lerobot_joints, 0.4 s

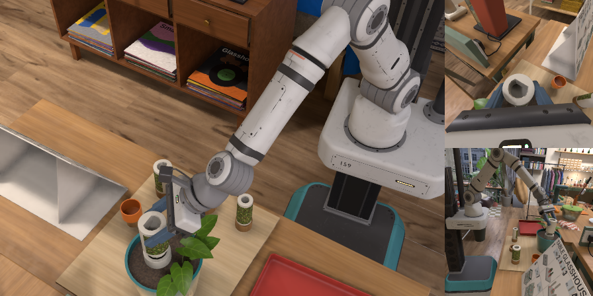R joints 24 31 101 109 -26 96, 633 -354 234, 35 -61 -71, -86 -50 1, 57. Torso joints 481. Camera 1109 5 1135, -61 -26 -75, -40 91 1
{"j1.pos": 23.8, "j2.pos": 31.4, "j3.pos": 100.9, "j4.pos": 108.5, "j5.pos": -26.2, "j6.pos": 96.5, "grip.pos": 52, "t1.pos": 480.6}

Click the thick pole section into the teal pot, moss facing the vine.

{"j1.pos": 23.7, "j2.pos": 32.0, "j3.pos": 101.4, "j4.pos": 106.4, "j5.pos": -25.9, "j6.pos": 98.8, "grip.pos": 43, "t1.pos": 480.7}
